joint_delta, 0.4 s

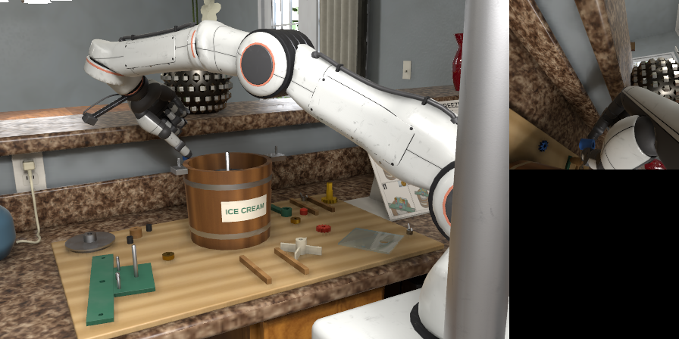R joints -27 56 38 -80 96 3, 803 155 196, -17 -62 -76, 97 -22 -4, 4, tips 22 49 176, 22 83 178, 10 64 89, -15 61 79, -31 59 72. Torso joints 572. Base. Camera -346 516 430, 88 -42 -24, -44 -90 -3

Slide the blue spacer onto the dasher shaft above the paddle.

R494394574484543455496t501512497i502488496m500500500r500501500l501500500 B500500500
